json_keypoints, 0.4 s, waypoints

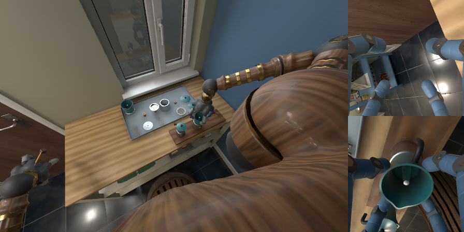R 408 -421 152, 0 0 -100, -91 41 1, 75, tips 0 -47 178, 48 0 178, 0 48 178, -47 0 178. L 560 577 154, 59 40 -70, 28 -92 -29, 90, tips 0 55 179, 54 0 179, 0 -55 179, -54 0 179. Base. Head -29 57. Camera 96 -34 858, 48 -26 -84, -48 -88 0
{"right": {"points": [408.6, -421.1, 271.9, 451.6, -440.1, 151.6, 364.7, -400.9, 152.1], "thumb": [0.0, -46.9, 178.2], "index": [47.9, -0.3, 178.4], "middle": [0.3, 48.1, 178.3], "ring": [-47.0, 0.4, 178.3]}, "left": {"points": [490.1, 529.2, 239.0, 575.7, 526.9, 138.6, 545.1, 627.5, 170.3], "thumb": [0.0, 54.9, 178.7], "index": [54.4, 0.0, 178.6], "middle": [0.0, -54.5, 178.7], "ring": [-54.3, 0.0, 178.6]}, "base": [0.0, 0.0, 0.000], "head": [-0.500, 0.986]}

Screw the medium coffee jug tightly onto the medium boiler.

{"right": {"points": [407.9, -420.2, 265.7, 443.6, -437.1, 145.5, 371.2, -402.2, 145.9], "thumb": [0.0, -21.8, 167.6], "index": [9.8, -0.1, 160.7], "middle": [0.3, 11.2, 161.7], "ring": [-11.0, 0.4, 161.6]}, "left": {"points": [489.8, 529.3, 239.3, 575.4, 526.9, 138.9, 544.8, 627.6, 170.5], "index": [54.5, 0.0, 179.2], "middle": [0.0, -53.6, 178.2], "ring": [-54.4, 0.0, 179.2]}, "base": [-0.5, -0.4, 0.000]}
